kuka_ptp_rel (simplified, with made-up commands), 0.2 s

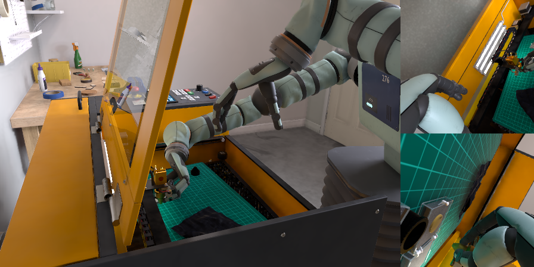R joints 78 3 -34 19 -84 74 -10, 641 117 42, 58 70 -41, -77 64 0, 0, tips 13 34 102, 14 55 106, 6 36 59. L joints 71 89 -30 128 113 -104 91, 461 269 283, 0 0 -100, -100 0 0, 81, tips 13 10 103, 18 -89 104, 3 -90 105. Torso joints 191. Camera 521 774 459, 4 -93 -36, -100 -4 0

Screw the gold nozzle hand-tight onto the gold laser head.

R: PTP_REL {A1 -0.12, A2 0.09, A3 -0.02, A4 0.28, A5 -0.04, A6 -0.06, A7 0.15}
R: SET_thumb({thumb_x -0.4, thumb_y -1.5, thumb_z 0.2})
R: SET_index({index_x -0.8, index_y 3.1, index_z 0.7})
R: SET_middle({middle_x 0.0, middle_y 0.0, middle_z 1.7})
L: PTP_REL {A1 0.05, A2 -0.03, A3 -0.03, A4 0.02, A5 0.01, A6 -0.05, A7 0.05}
